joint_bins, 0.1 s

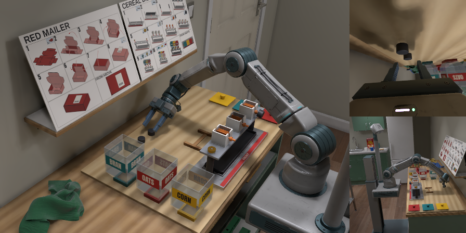R joints 15 58 6 73 53 67 55, 700 46 66, 10 79 -61, -99 12 0, 50. Torso joints 481. Base. Camera -115 1111 967, 46 -71 -54, -82 -57 4

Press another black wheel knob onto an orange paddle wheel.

127 129 128 128 129 126 128 117 128 128 128 128
